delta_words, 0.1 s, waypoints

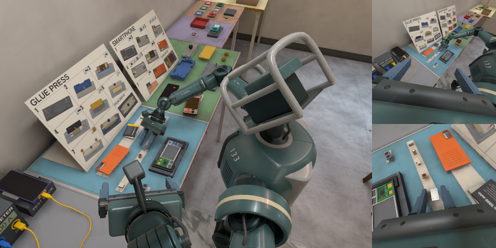R -157 909 853, -40 70 -59, -83 -1 56, 33. L -76 440 303, -26 50 82, 97 12 23, 110. Base. Camera 932, 2 67 74, 100 -4 0

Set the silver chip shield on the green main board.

R right 1 down 4 near 1 L right 0 B501500500
